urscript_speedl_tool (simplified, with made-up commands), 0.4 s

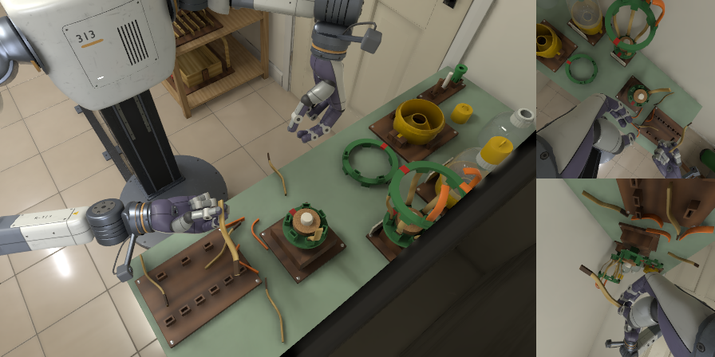R -89 602 308, 77 -64 -5, 63 74 23, 0, tips 15 41 123, 24 53 126, 6 53 125, -10 43 56, -22 41 51. L 59 519 433, -65 59 -48, -66 -75 -3, 17, tips 15 -31 124, 24 -63 125, 7 -63 125, -10 -40 66, -22 -39 59. Base. Camera 812, 0 85 53, 100 0 0

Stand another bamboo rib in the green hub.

right: speedl(in_tool([0.004, 0.024, 0.054, 0.09, 0.47, 0.54]), a=5)
right: rq_move(255)
right: set_thumb([0.000, 0.000, 0.000])
right: set_index([0.000, 0.000, 0.000])
right: set_middle([0.000, 0.000, 0.000])
right: set_ring([0.000, 0.000, 0.000])
right: set_little([0.000, 0.000, 0.000])
left: speedl(in_tool([-0.077, -0.121, 0.038, 0.08, -0.18, 0.11]), a=5)
left: rq_move(209)
left: set_thumb([0.000, 0.000, 0.000])
left: set_index([0.000, 0.000, 0.000])
left: set_middle([0.000, 0.000, 0.000])
left: set_ring([0.000, 0.000, 0.000])
left: set_little([0.000, 0.000, 0.000])
set_base([0.000, 0.000, 0.000])
